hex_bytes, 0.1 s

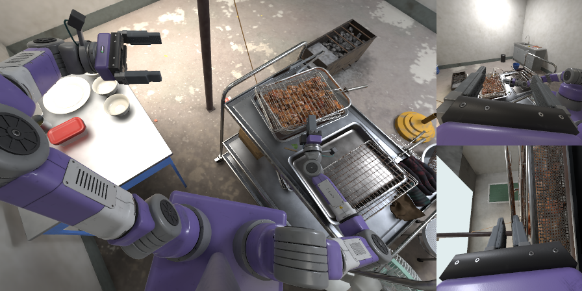R 396 797 470, 11 -5 99, 11 99 4, 18. L -145 374 388, 99 7 9, 8 12 -99, 94. Camera 928, 0 92 40, 100 0 0

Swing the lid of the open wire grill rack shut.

8017F780E6EB7DA78FCF0800800800800800800000
